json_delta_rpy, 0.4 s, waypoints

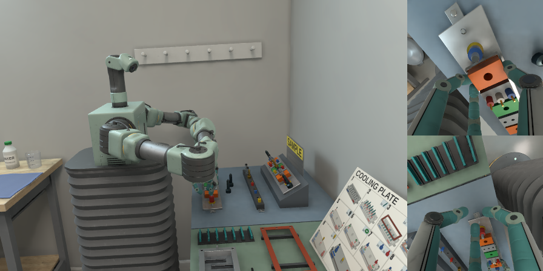R 357 -159 985, 0 0 -100, -65 76 0, 30, tips 0 -22 147, 20 12 147, -20 12 147. L 353 211 890, 0 0 -100, 100 0 0, 42, tips 0 61 151, 10 -9 147, -10 -9 147. Base. Camera 347 -1332 1502, 1 97 -25, 100 -2 -6

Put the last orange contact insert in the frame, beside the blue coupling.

{"right": {"position": {"x": 0.3, "y": -0.1, "z": 0.1}, "grip": 0.20, "thumb": {"thumb_x": 0.0, "thumb_y": 1.0, "thumb_z": -0.9}, "index": {"index_x": 0.1, "index_y": 0.0, "index_z": 0.0}, "middle": {"middle_x": 0.6, "middle_y": 0.0, "middle_z": 0.3}}, "left": {"position": {"x": 0.3, "y": 0.1, "z": -1.0}, "rotation": {"roll": 0.0, "pitch": -0.1, "yaw": 0.0}, "grip": 0.36, "thumb": {"thumb_x": 0.0, "thumb_y": 10.0, "thumb_z": -2.0}, "index": {"index_x": 3.0, "index_y": -1.5, "index_z": 0.0}, "middle": {"middle_x": -3.0, "middle_y": -1.5, "middle_z": 0.0}}, "base": {"forward": -0.1, "left": 0.0, "turn_left": 0.1}}
